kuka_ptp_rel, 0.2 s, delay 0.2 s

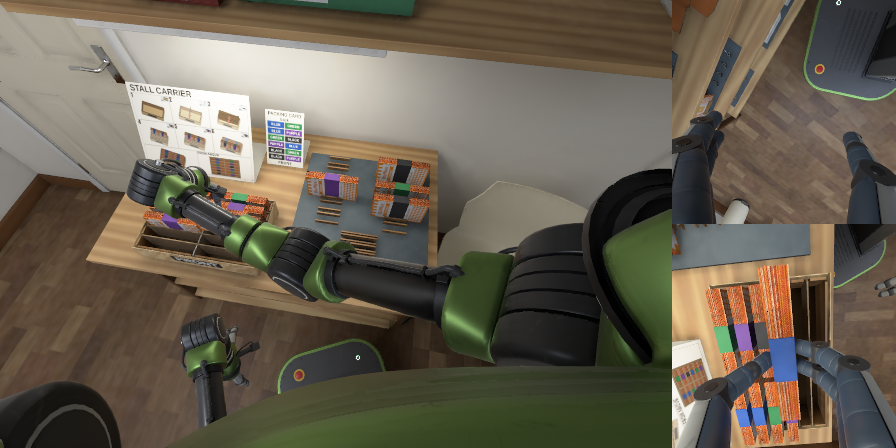R joints -47 44 54 -39 -89 -112, 570 197 208, -4 -7 -100, -91 42 1, 20, tips 0 -19 145, 12 18 147, -12 18 146. L joints 6 -30 110 0 -110 0, 224 237 -14, 17 2 -99, -98 -10 -17, 126, tips 0 75 145, 12 -74 147, -12 -74 147. Torso joints 718. Base. Head -15 62. Camera 95 -15 904, 45 -12 -88, -26 -97 0

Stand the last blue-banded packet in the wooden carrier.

R: PTP_REL {A1 -0.02, A2 0.62, A3 -2.43, A4 -0.07, A5 1.39, A6 1.17}
R: GRIP(5.3)
L: PTP_REL {A1 -0.04, A2 -0.02, A3 0.02, A4 0.02, A5 0.01, A6 0.05}
